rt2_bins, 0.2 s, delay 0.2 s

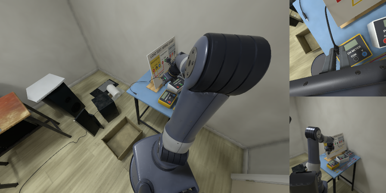R 457 -127 203, 31 14 -94, 40 -92 0, 11. Base. Camera 13 134 687, 59 -15 -79, -25 -97 0

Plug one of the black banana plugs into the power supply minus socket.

0 137 91 130 137 104 121 255 128 128 128
